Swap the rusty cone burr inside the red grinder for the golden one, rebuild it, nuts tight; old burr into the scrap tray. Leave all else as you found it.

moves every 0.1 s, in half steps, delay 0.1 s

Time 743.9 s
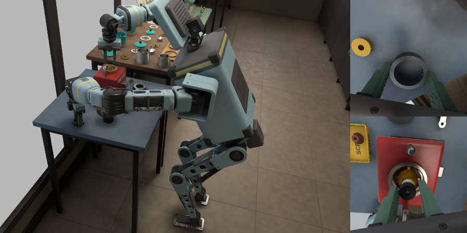C536 R433711639500600500596500530033e495657685 L400770585500600500552500415058e455699533

R500500500498380500500
R500500500498382500500
R498498500500382502500
R500498498500382502500e495512503
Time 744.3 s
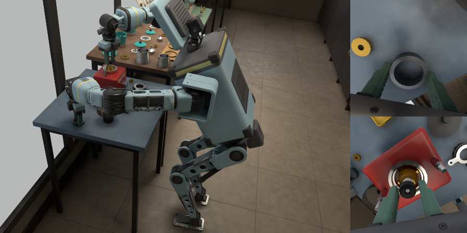C536 R433711640500600500536500593033e493662687 L400770585500600500552500415058e455699533

R500500498500380500500
R500500500500380500500
R500500500500386500500
R500500500500392500500e500502502
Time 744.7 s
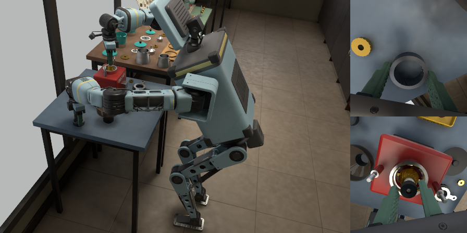C536 R433710639500600500450500587033e491665688 L400770585500600500552500415058e455699533

R500500500499392502500
R500500500499388502500
R500500502500384500500
R500500500502382500500
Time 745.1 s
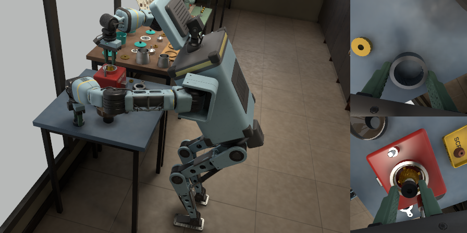C536 R433711639500600500402500522033e491667689 L400770584500600500552500415058e455699533

R500500500500380500500e496508499
R500500500500380500500
R498498500500380502500
R500500500500382502500
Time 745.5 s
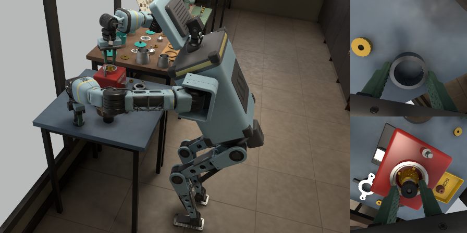C536 R433710639500600500423500437033e490670689 L400770585500600500552500415058e455699534

R500500500500382500500
R500500500500380500500
R500500498500426500467
R500500500500520500500
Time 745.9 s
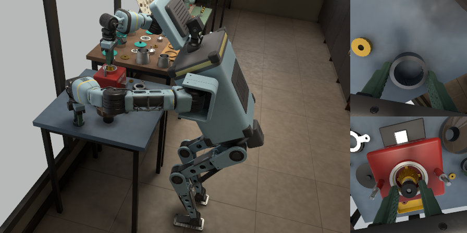C536 R433710639500600500497500400033e489672689 L400770585500600500552500415058e455699533

R500500500500590500500e504488499
R500500500500616500500
R500500500500620498500
R500500500500620498500
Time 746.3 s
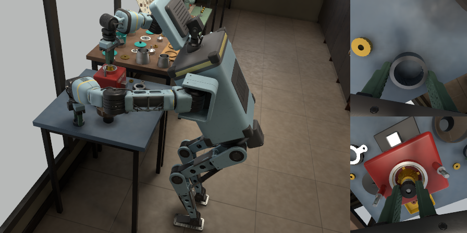C536 R433710639500600500438500422023e490670689 L400770585500600500552500415058e455699533

R500500500500620500500e506484499
R500500502500620500500
R502500501500620498500
R502502501500620498500e505482495
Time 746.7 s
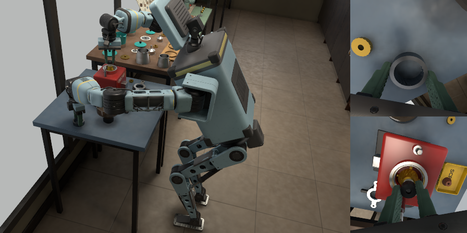C536 R432710639499600500400499500023e491667689 L400770584500600500552500415058e455699533

R502502501500618498500
R502502501500618498500
R502502501500620498500
R502502501500620498500
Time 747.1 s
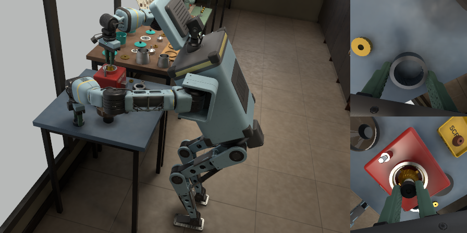C536 R432710639499600500437499578023e492664688 L400770584500600500552500415058e455699533

R502502501500618498500e506482490
R502502501500620498500
R502502501500620498500
R504502501500620498500
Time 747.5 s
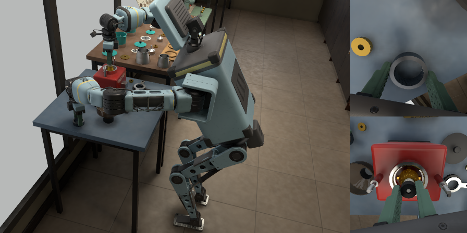C536 R432710639499600500522500598023e494660686 L400770584500600500552500415058e455699533

R504504501500620498500
R504504499500618498500e509480487
R504504499500618498500
R504504499500620498500
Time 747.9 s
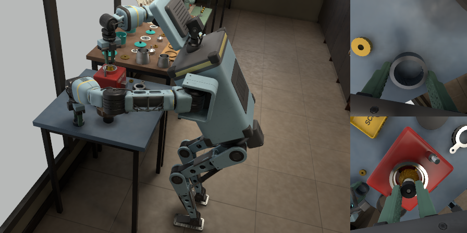C536 R432710639499600500590500544023e496656684 L400770584500600500552500415058e455699533

R504504501500620498500
R504504501500618498500
R502504501500596498500
R502504501500550498500
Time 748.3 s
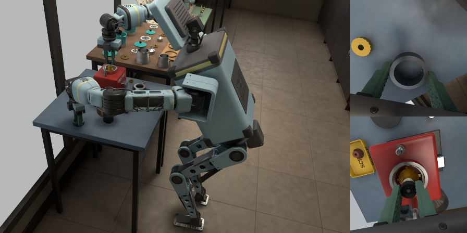C536 R432710639499600500591501459023e498652681 L400770584500600500552500415058e455699533

hold
hold
R504504499501450498510
R502504500500400498500e484528520
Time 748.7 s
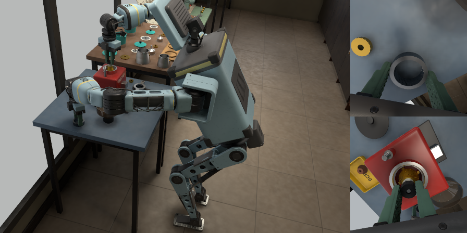C536 R432710639499600500587501451023e497653681 L400770584500600500552500415058e455699533

R502504500500380498500
R500500502500380500500
R500500500500380500500
R500498498500380500500
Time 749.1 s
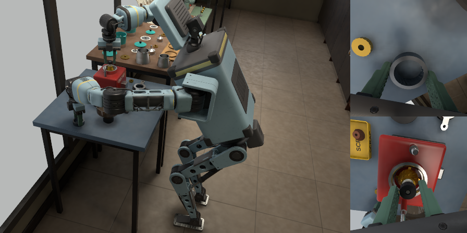C536 R433711640500600500593500536033e494658685 L400770585500600500552500415058e455699533

R500500500500380500500
R500500500498380500500
R500500500498380500500
R500500500500382502500e497510507
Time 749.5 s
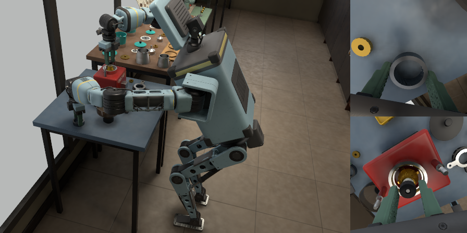C536 R433711639500600500529500596033e492663687 L400770585500600500552500415058e455699533

R500500500500382502500
R500498500500382500500
R500500500500388500500e499506502
R500500500500392500500
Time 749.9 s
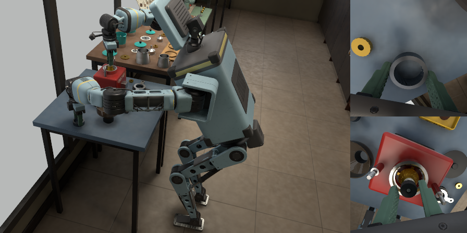C536 R433711640500600500445500584033e492665688 L400770585500600500552500415058e455699533

R500500500500390500500
R500500500500386500500
R500500500500382500500
R500500498498380500500e497510503
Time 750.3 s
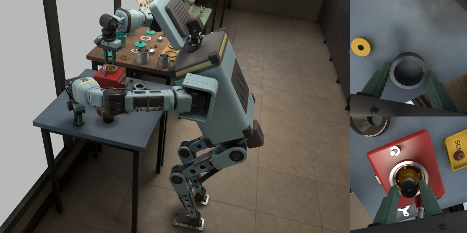C536 R433711640500600501401500515033e491668689 L400770585500600500552500415058e455699533

R500500500500382500500
R500500500500382502500
R500500500500380502500
R498500500500380500500
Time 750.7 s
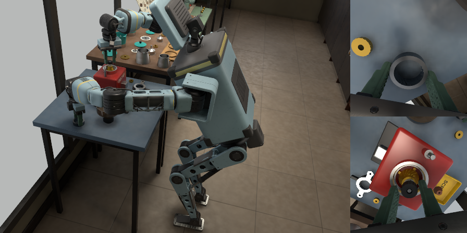C536 R433711639500600500427500432033e490671690 L400770585500600500552500415058e455699533

R500500500500380500500
R500500500500384500467
R500500500500452500500e500498498
R500500498500548500500
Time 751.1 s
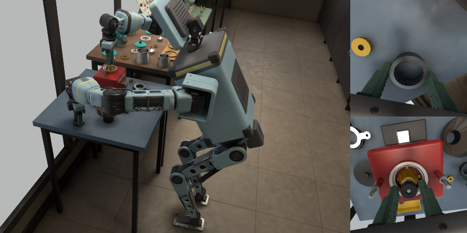C536 R433711640500600500500500400026e489672689 L400770585500600500552500415058e455699533

R500500500500604500500
R500500500500618500500
R500500500500620498500
R500500500500620498500
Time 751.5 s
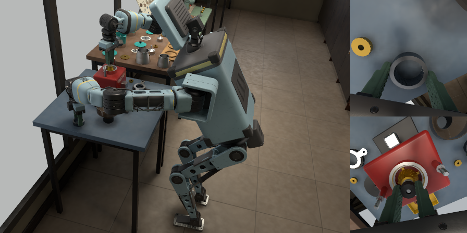C536 R433711639500600500433500426022e490670689 L400770585500600500552500415058e455699533

R500500502500620500500e506482499
R500500502500618500500
R502500501500620498500
R502500501500620498500
